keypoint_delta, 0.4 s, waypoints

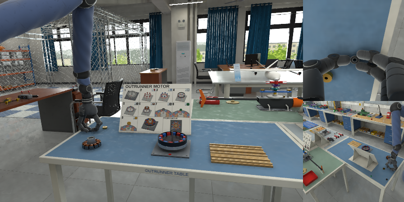R -386 445 1155, 0 100 0, -97 0 24, 12, tips 0 -18 158, 15 16 160, -15 16 160. Base. Camera 441, -1 23 97, 100 4 0

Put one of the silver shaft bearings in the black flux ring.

R526468486496500500505500498t500501499i500499500m500499499 B500500500
